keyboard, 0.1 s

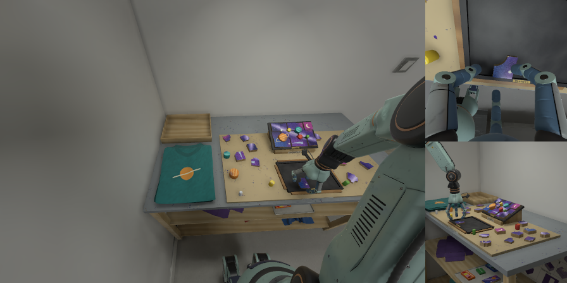R 425 616 308, 0 100 2, 94 0 -34, 61, tips 0 -39 147, 33 19 147, -33 19 146. Base. Camera 678, 0 74 68, 100 0 0

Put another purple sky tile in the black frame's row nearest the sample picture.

> a18 w19 q6 x1
